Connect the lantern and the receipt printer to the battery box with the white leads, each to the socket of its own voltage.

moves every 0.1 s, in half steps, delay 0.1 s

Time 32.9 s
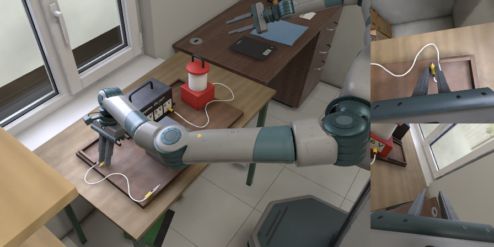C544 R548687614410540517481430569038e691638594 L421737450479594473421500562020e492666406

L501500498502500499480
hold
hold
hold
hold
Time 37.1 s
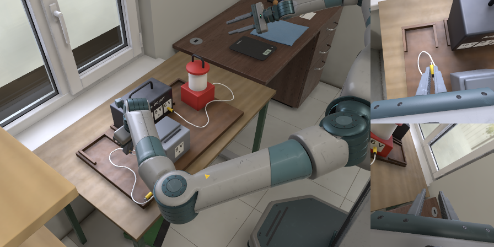C544 R548687614410540517481430569038e691638594 L444725456474594522564500577010e495661362

L503504549498502501500e487502551
L510506559e487502557
L522508565e487504559
L534508565
L542508565
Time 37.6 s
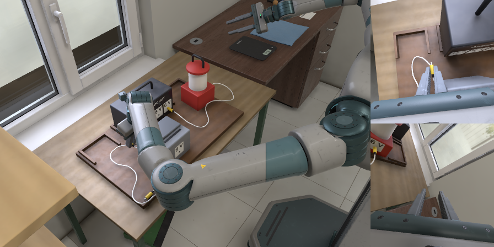C544 R548687614410540517481430569038e691638594 L445726466474594522564500576010e493661370

L551506565
L553506565
L555504564
L555504564
L554502560
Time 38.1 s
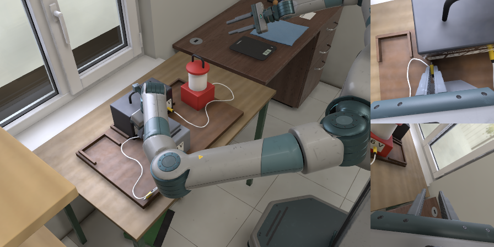C544 R548687614410540517481430569038e691638594 L456728480474594522564500576010e491664381

L551502557
L544500546
L535500538502500499500
L524498527
L517498518
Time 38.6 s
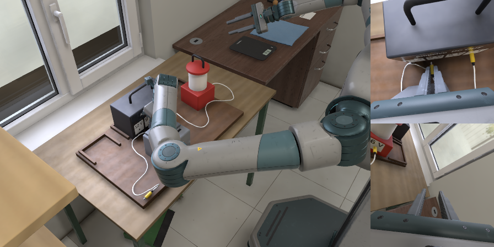C544 R548687615410540517481430569038e691638594 L465728491474594522564500577010e491665390

hold
hold
hold
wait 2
L500500500
L498500501
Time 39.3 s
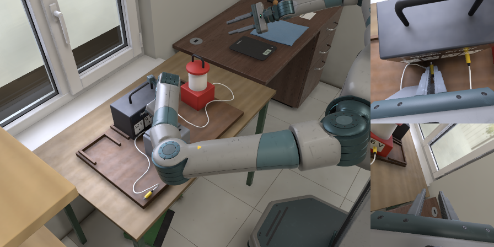C544 R548687614410540517481430569038e691638594 L466728492474594522564500577010e491666392

L497500503
L495500503
L491500506
L489498507
L486498510
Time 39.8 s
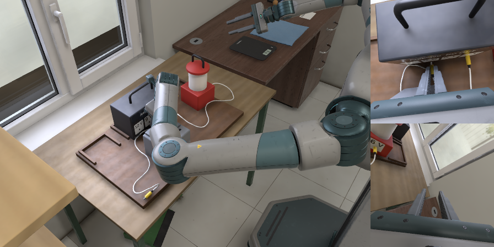C544 R548687614410540517481430569038e691638594 L465729494474594522564500577010e491666394

L484498510501500502500
L483498513
L483498513e499494519
L483498513
L483498513
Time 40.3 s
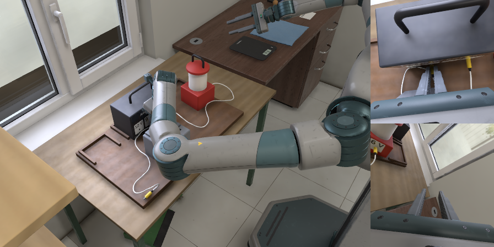C544 R548687614410540517481430568038e691638594 L463729495475594521564500577010e491666396

hold
L489498507
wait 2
L496498501
L501498498
L503498497
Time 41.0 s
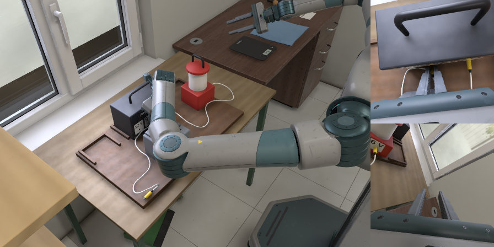C544 R548687614410540517481430569038e691638594 L463729496475595521564500577010e491665397

L503498497502500501516
hold
L501498498
hold
hold
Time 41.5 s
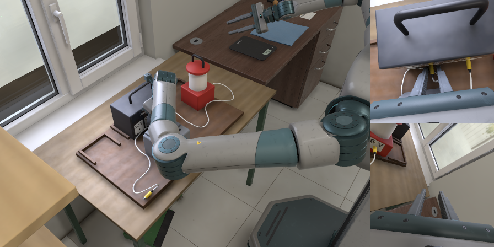C544 R548687615410540517481430569038e691638594 L463729496474594522564500577026e491665396

L503492495
L506484490
L507464481501496502500
L507446471501492502500
L500428461502482501500
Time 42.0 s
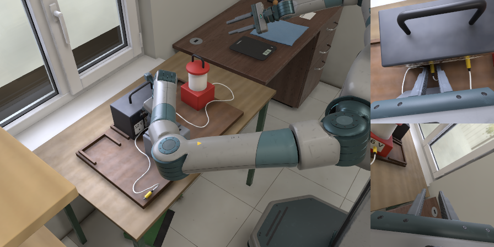C544 R548687615410540517481430569038e691638594 L464727494473594522564500577026e491664395

L493418452502472501503
L487416443503460503500
L481420437501454504500
L479428429501450504500
L477436423501448504500
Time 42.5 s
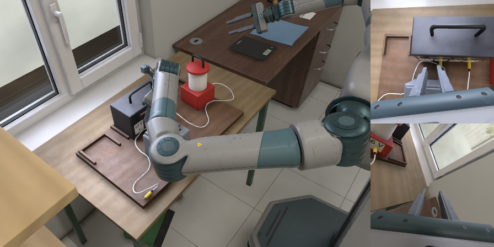C544 R548687614410540517481430569038e691638594 L462711485467593517547500588029e490657389

L477450415502448506500
L477462409502448506503
L478478402500448506500e504488460
L481494399499448504500e505494457
L486510400499450504500e506500455
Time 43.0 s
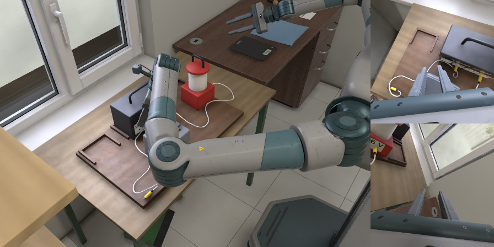C544 R548687614410540517481430569038e691638594 L457701468460591505512500599032e490653381

L492524401499450504500
L498534401497448505500
L503542404497448505500
L510548408497448505500
L517552410498448507500
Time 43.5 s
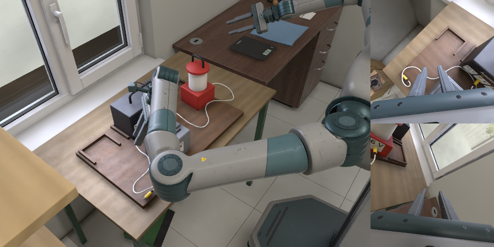C544 R548687614410540517481430569038e691638594 L455706448458590489476500597032e492655371

L527552414497450505500e508510475
L531552417497450505500e506492476
L539550421497450505500e504484482
L544548426497450503500e503486487
L546542434497454503500e502488491
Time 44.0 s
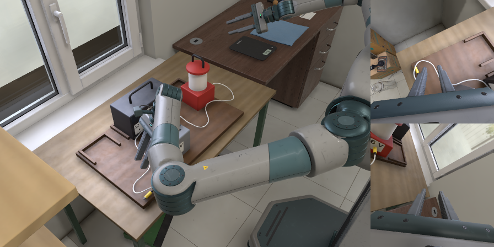C544 R548687614410540517481430569038e691638594 L460717431461588473443500582032e493656364

L541534443497462503500e502498493
L534524458496472501500e501500496
L523514471498482501500e501506498
L515506486
hold
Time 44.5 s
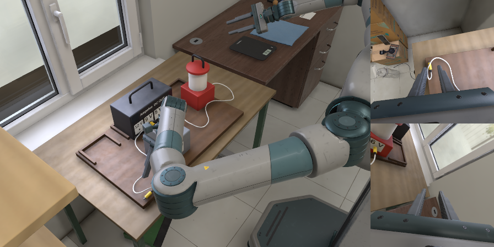C544 R548687614410540517481430569038e691638594 L467724420467587462424500565032e494655362

L503500497500498500500
hold
hold
hold
L498508494500500500506
L496520486500498500500
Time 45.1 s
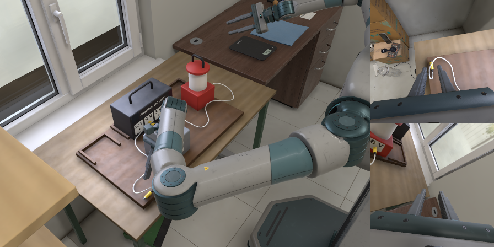C544 R548687614410540517481430569038e691638594 L468725420468587461422500563032e494655361

L490536480
L487548476
L488550478500498500500
L489544482
L492532488
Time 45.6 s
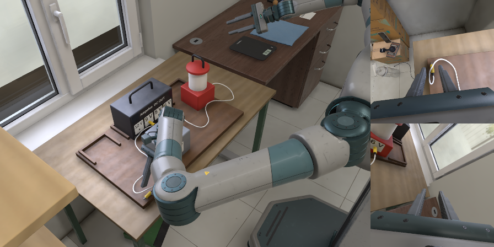C544 R548687614410540517481430569038e691638594 L466733416469587460422500562038e495658359

L496520493
hold
hold
hold
L501498498500500500462
